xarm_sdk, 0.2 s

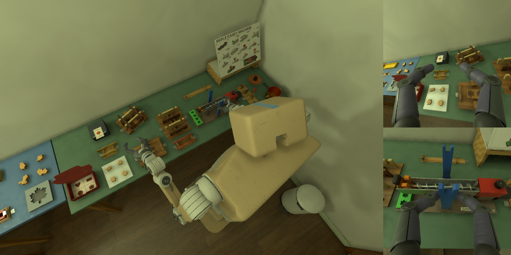R 442 -310 167, 75 -13 -64, -16 -99 1, 23, tips 0 -19 145, 0 20 146. L 481 339 363, 92 10 -37, -1 -96 -28, 51, tips 0 34 145, 0 -33 146. Base. Camera -12 334 1303, 35 -28 -89, -62 -78 1
right.set_servo_cartesian([442.4, -309.8, 167.1, 178.9, -49.9, -8.1])
right.set_gripper_position(154)
right.move_thumb(0.0, -19.0, 144.9)
right.move_index(0.0, 20.5, 145.7)
left.set_servo_cartesian([481.1, 339.1, 363.5, -142.9, -62.5, -34.4])
left.set_gripper_position(343)
left.move_thumb(0.0, 34.0, 145.4)
left.move_index(0.0, -33.5, 146.4)
base.move(0.0, 0.0, 0.0)

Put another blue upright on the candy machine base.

right.set_servo_cartesian([442.1, -309.3, 165.4, 178.8, -49.8, -8.1])
right.set_gripper_position(54)
right.move_thumb(0.0, 11.5, 128.9)
right.move_index(0.0, -22.6, 119.6)
left.set_servo_cartesian([481.1, 339.1, 363.5, -143.1, -62.4, -34.3])
left.set_gripper_position(345)
left.move_index(0.0, -33.6, 146.4)
base.move(-0.1, 0.1, 0.0)
